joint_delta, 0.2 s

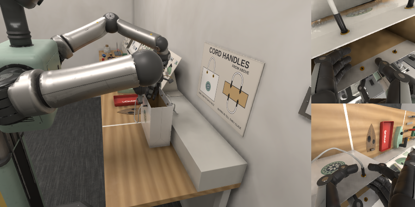R joints 103 9 -101 97 -44 9 96, 485 196 210, 2 57 -82, 2 82 57, 20, tips 0 -20 129, 23 101 131, 0 18 130, -23 103 129. L joints 118 23 -135 76 -67 61 -155, 549 184 214, -38 -29 -88, -30 -86 41, 56, tips 0 38 145, 23 -36 146, 0 -36 147, -23 -35 147. Torso joints 720. Base. Camera 299 -759 659, 26 86 -45, 96 -27 4

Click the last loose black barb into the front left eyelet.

R497497498498502496498499t500500500i500502498m500500500r500500500 L500500500500500500500501t500500500i500500500m500500500 B500500500
